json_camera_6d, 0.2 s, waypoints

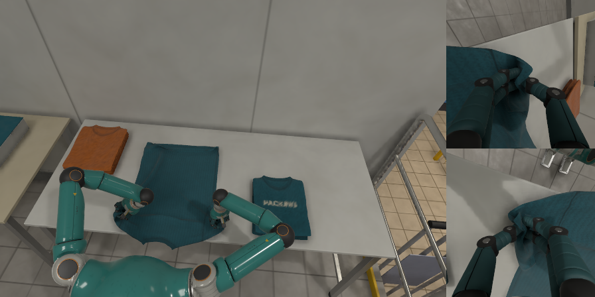R -18 367 1408, -3 68 73, -96 17 -21, 0, tips 0 -4 145, 12 9 147, -12 9 146. L -504 312 1402, -70 43 57, -64 -74 -23, 0, tips 0 5 145, 12 -7 146, -12 -9 145. Base. Camera 1332, 4 -67 -74
{"right": {"position": [-0.018, 0.367, 1.408], "rotation": [0.268, 0.714, -0.647, -0.963, 0.174, -0.207], "gripper": 0.000, "thumb": [0.000, -0.004, 0.145], "index": [0.012, 0.009, 0.147], "middle": [-0.012, 0.009, 0.146]}, "left": {"position": [-0.504, 0.312, 1.402], "rotation": [-0.318, 0.521, -0.792, -0.636, -0.737, -0.230], "gripper": 0.000, "thumb": [0.000, 0.005, 0.145], "index": [0.012, -0.007, 0.146], "middle": [-0.012, -0.009, 0.145]}, "base": [0.000, 0.000, 0.000]}

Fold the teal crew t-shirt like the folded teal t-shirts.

{"right": {"position": [-0.018, 0.367, 1.408], "rotation": [0.268, 0.714, -0.647, -0.963, 0.174, -0.207], "gripper": 0.000, "thumb": [0.000, 0.025, 0.125], "index": [0.012, -0.015, 0.134], "middle": [-0.012, -0.013, 0.134]}, "left": {"position": [-0.487, 0.321, 1.410], "rotation": [-0.333, 0.530, -0.780, -0.677, -0.710, -0.194], "gripper": 0.000, "thumb": [0.000, -0.023, 0.126], "index": [0.012, 0.016, 0.134], "middle": [-0.012, 0.011, 0.135]}, "base": [0.000, 0.000, 0.000]}
